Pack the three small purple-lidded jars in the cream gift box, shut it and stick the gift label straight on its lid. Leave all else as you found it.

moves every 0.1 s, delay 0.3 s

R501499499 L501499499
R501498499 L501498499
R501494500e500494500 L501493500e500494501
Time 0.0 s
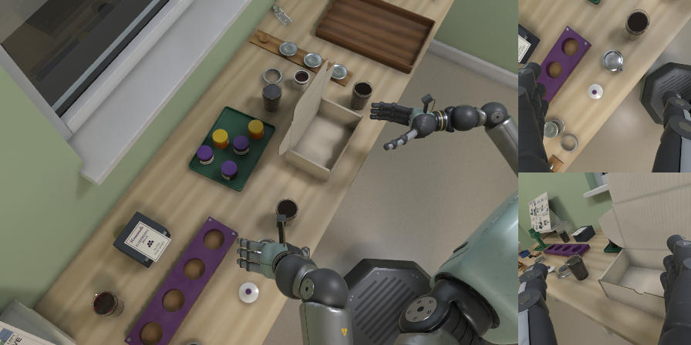C565 R588765413401507490492527596126t500425645i523574647m500574647r477574647e707785369 L508737313485590541599514507126t500576645i523426647m500426647r477426647e530673210

R501487500e500487500 L501487500e499487501
R501482500e500481500 L501482499e499482500
R501478499e500479501 L502478499e500479500
R501473499e500479502 L502473499e502476500
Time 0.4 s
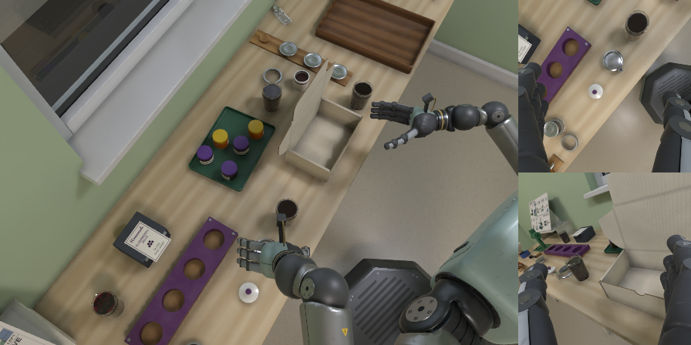C565 R588763413401507490492527596126t500425645i523574647m500574647r477574647e707784369 L508735313485590541599514507126t500576645i523426647m500426647r477426647e531672210

R501474500e499479502 L501474499e502476501
R501478500e499479501 L501477500e500478501
R501479500e500479500 L501479500e499479501
R501479500e500479500 L501479500e500479500
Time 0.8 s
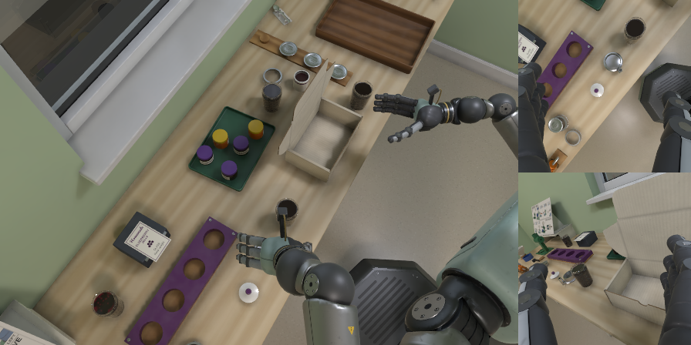C565 R588753413401507490492527596126t500425645i523574647m500574647r477574647e707776369 L508725313485590541599514507126t500576645i523426647m500426647r477426647e531663210

R501478499e500479500 L501478499e500479500
R502478499e500479500 L501477499e500479500
R502480499e500480500 L501480499e499480500
R501480500e500480500 L501480500e499480501
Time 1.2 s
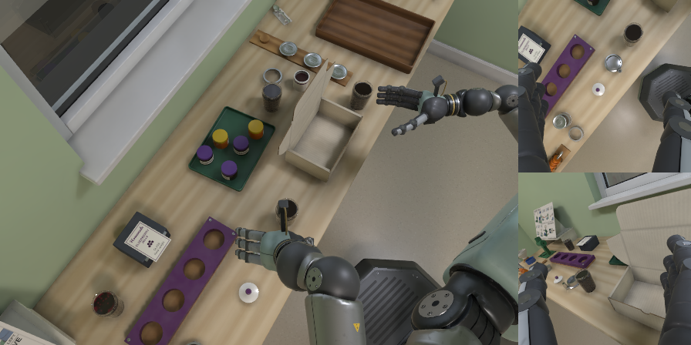C565 R588744413401507490492528596126t500425645i523574647m500574647r477574647e707766370 L508716313485590541599514507126t500576645i523426647m500426647r477426647e531654210

R501480500e499480500 L501480500e499480501
R501479500e499480500 L501478499e500479500
R501479499e500479500 L501479499e500479500
R501479499e500479500 L502479499e500479500
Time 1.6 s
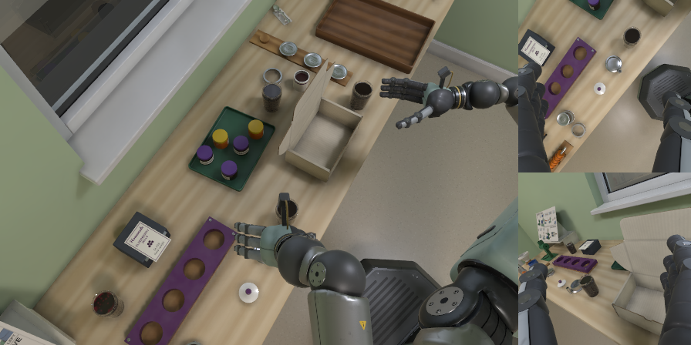C565 R588735413401507490492527596126t500425645i523574647m500574647r477574647e707757369 L508707313485590541599514507126t500576645i523426647m500426647r477426647e531645210

R501478499e500479501 L502478499e500479500
R501481500e500480500 L501480500e499480501
R501485500e500480498 L501485500e497483501
R501491500e500487497 L501491500e498489500
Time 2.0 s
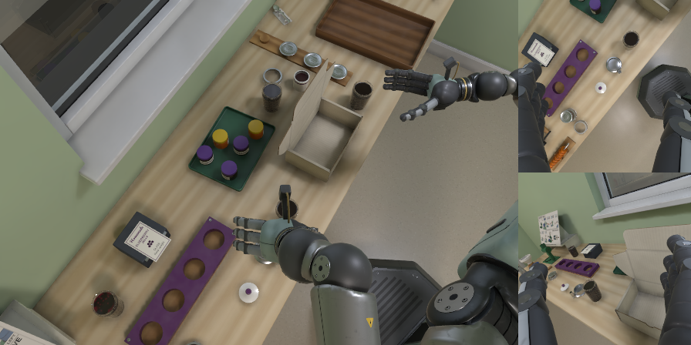C565 R588726413401507490492527596126t500425645i523574647m500574647r477574647e707748369 L508698313485590541599514507126t500576645i523426647m500426647r477426647e531636210

L501497499
R501499499
hold
hold
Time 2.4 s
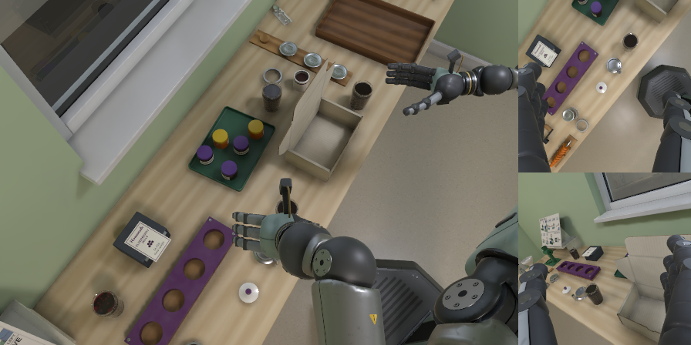C565 R588721413401507490492528596126t500425645i523574647m500574647r477574647e707740369 L508693313485590541599514507126t500576645i523426647m500426647r477426647e530629210

hold
B501499500
B503493501
B508484503
B513475505
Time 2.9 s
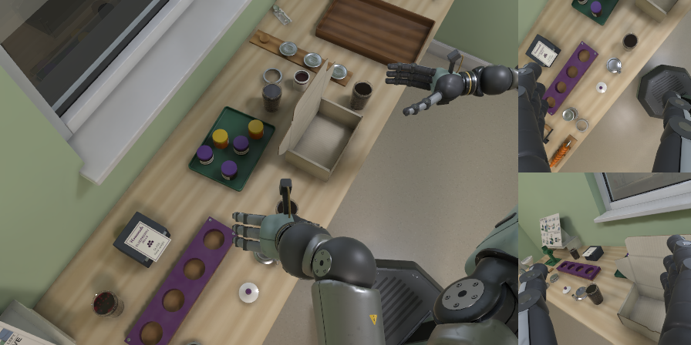C565 R588721413401507490492527596126t500425645i523574647m500574647r477574647e707741369 L508693313485590541599514507126t500576645i523426647m500426647r477426647e530629210

B518466506
B522458507
B525452508
B527448509
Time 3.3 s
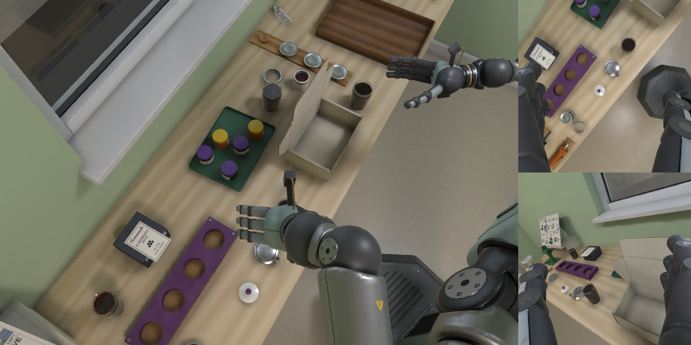C565 R590720420401507489491527596126t500425645i523574647m500574647r477574647e708741376 L511693319484590541599514508126t500576645i523426647m500426647r477426647e533628216

B529444510
B531442511
B532440511
B531441510
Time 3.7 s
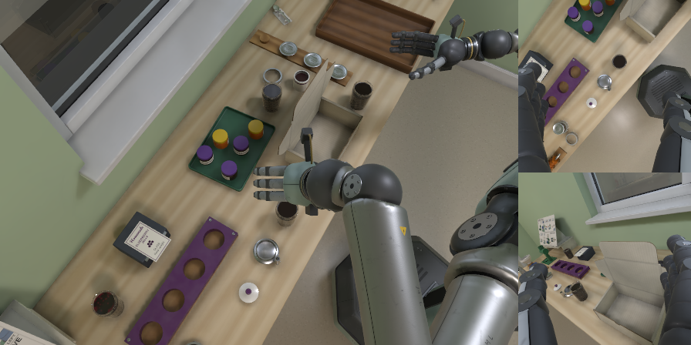C565 R595721443401507486489527595126t500425645i523574647m500574647r477574647e714741399 L519693340483590541599514510126t500576645i523426647m500426647r477426647e543628235

B529444509
B528446509
B525451509
B522458508
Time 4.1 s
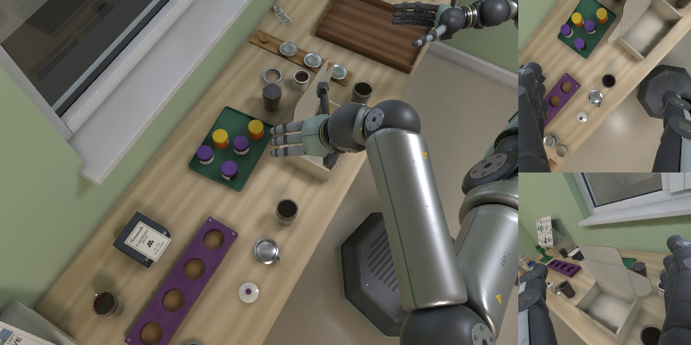C565 R600721469402507483486528595126t500425645i523574647m500574647r477574647e720741428 L527693364482590540598514513126t500576645i523426647m500426647r477426647e555629259

B518466506
B513474505
B509482503
B505492502
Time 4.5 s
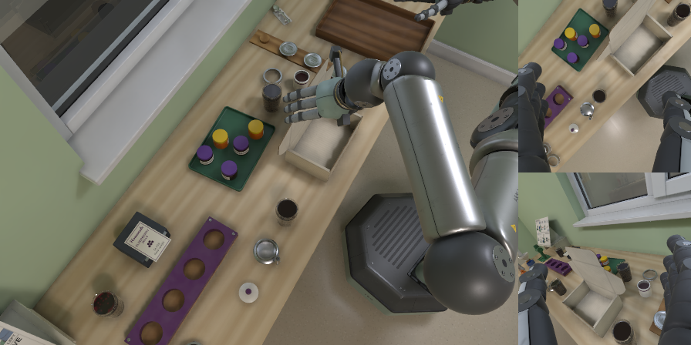C565 R604721490402507480483528595126t500425645i523574647m500574647r477574647e725741454 L534692383481590539598514516126t500576645i523426647m500426647r477426647e564629279

hold
hold
hold
hold
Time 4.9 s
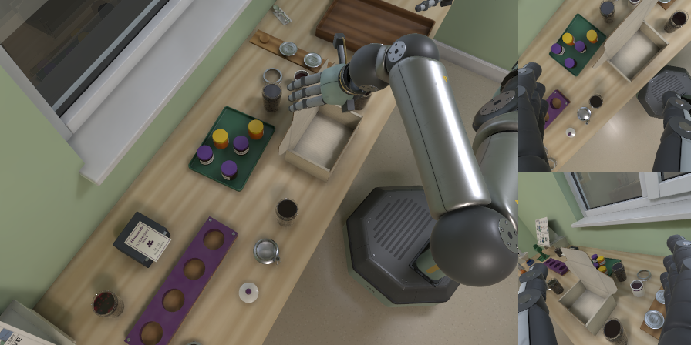C565 R605721496402507480482528594126t500425645i523574647m500574647r477574647e727741463 L535692389480590539598514517126t500576645i523426647m500426647r477426647e568629287

hold
hold
hold
hold
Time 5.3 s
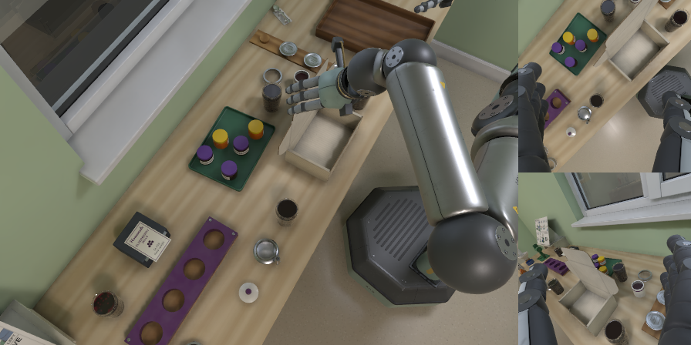C565 R604721495402507480482527595126t500425645i523574647m500574647r477574647e726741463 L535693387481590540598514517126t500576645i523426647m500426647r477426647e567629287

hold
R502507506493498502500t500502500i500498500m500498500r500498500 L496506500502490496500t500497500i500503500m500503500r500503500
R503514513486495505500t500506500i500494500m500494500r500494500 L491512501505480492500t500494500i500506500m500506500r500506500
R500518516482493508500t500509500i500491500m500491500r500491500 L487517502506473489500t500491500i500509500m500509500r500509500
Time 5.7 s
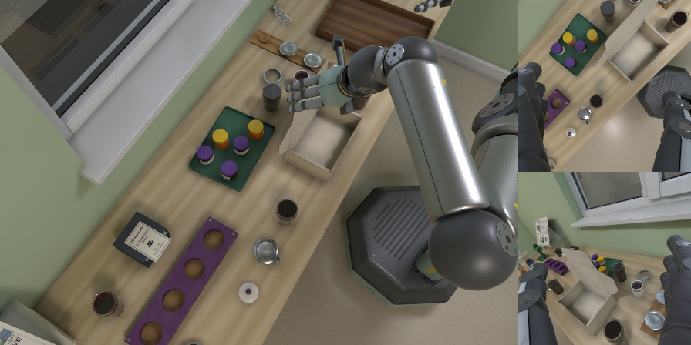C565 R604721495402507480482527595126t500425645i523574647m500574647r477574647e727741463 L535693388481590539598514517126t500576645i523426647m500426647r477426647e567629287

R497517516481492510500t500510500i500490500m500490500r500490500 L484519502507468487500t500490500i500510500m500510500r500510500
R495516515479490512500t500510499i500490499m500490499r500490499 L483522501509463485500t500490500i500510500m500510500r500510500
R493513513479490514500t500508499i500490499m500490499r500490499 L482522501510461484500t500492500i500510500m500510500r500510500
R489510509481490516500t500506500i500490500m500490500r500490500 L481522500510460484500t500494500i500511500m500511500r500511500
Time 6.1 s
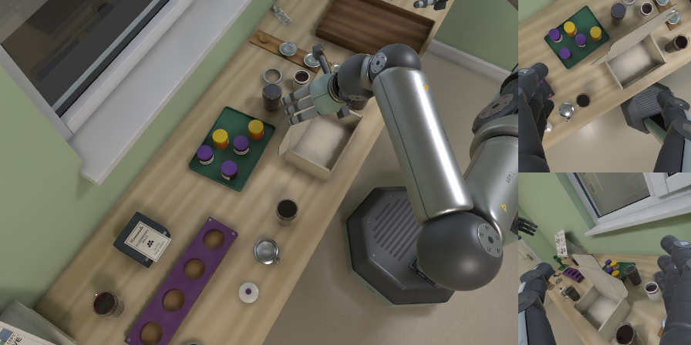C565 R604727500404494472472545585116t500432645i523566647m500566647r477566647e724741465 L530698388480590540588499547116t500568645i523434647m500434647r477434647e564632288

R486508507485490518500t500506500i500490500m500490500r500490500 L481522499509460483500t500494500i500511500m500511500r500511500
R485508505490491517500t500507500i500489500m500489500r500489500 L483520499509462484500t500493500i500511500m500511500r500511500
R485509504494493516500t500508500i500488500m500488500r500488500e468482542 L484519499509464485500t500492499i500511500m500511500r500511500
R487509503499494514500t500509500i500488500m500488500r500488500e471474546 L486516499508468487500t500492499i500510500m500510500r500510500
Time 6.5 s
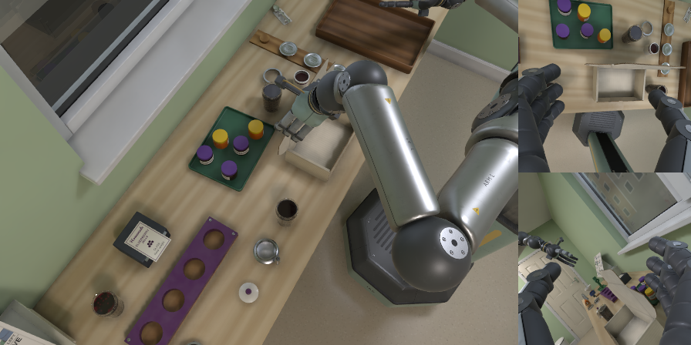C565 R600731505414464463449558563095t500441645i523553647m500553647r477553647e712742473 L521709389478589541544472585094t500559646i523447647m500447647r477447647e559640289

R490509503503495511500t500509500i500488500m500488500r500488500e473470544 L488514499507471489500t500491500i500505500m500505500r500505500
R491509502505496509500t500510500i500488500m500488500r500488500 L489513499507473489500t500491500i500504500m500504500r500504500
R491510500510495507500t500510499i500489500m500489500r500489500 L488514498508471488500t500490500
R490512499516494506500t500510500i500495500m500495500r500495500 L485517497510467486500t500495500i500505500m500505500r500505500
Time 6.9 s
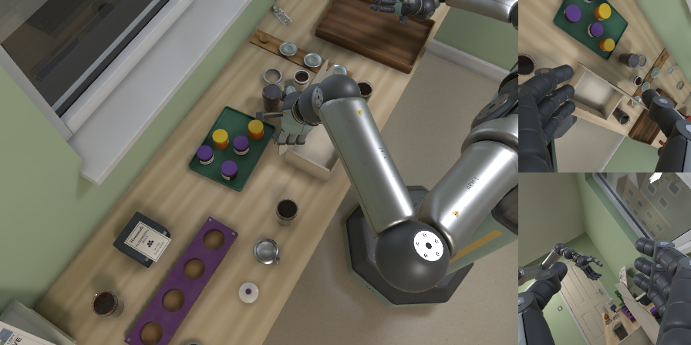C565 R593735507430443458430548553073t500449645i523539647m500539647r477539647e697735490 L514717389477588541489456589074t500551645i523459647m500459647r477459647e556648289

R490513497520493504500t500510500i500496500m500496500r500496500 L483519497511463484500t500501500i500501500m500501500r500501500
R489513495523493501500t500510500 L482520498511460483500t500500499
R487512494524493498500t500504500i500499500m500499500r500499500 L482519498512460482500t500499500
R486512493524493495500t500507498i500496499m500496499r500496499 L482519498512460482500t500488499i500505499m500505499r500505499
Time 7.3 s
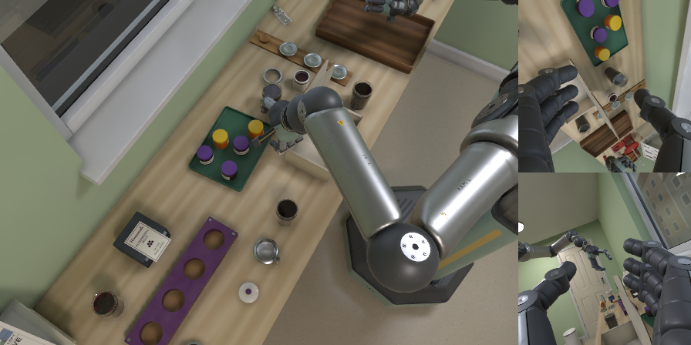C565 R589740507440445442421529554051t500460645i523529647m500529647r477529647e684722504 L507724388475587542442452566062t500543645i523463647m500463647r477463647e554653290

R484513493523493494500t500501500i500499500m500499500r500499500 L483519498512460482500t500499500i500499500m500499500r500499500
R483514492523493493500t500504500 L483519499512460483500t500499500i500499500m500499500r500499500
R481515492523494492500t500505500i500498500m500498500r500498500 L483519499513461483500i500497500m500497500r500497500
R479516492523495492500t500514497i500493499m500493499r500493499 L483519499513461482500
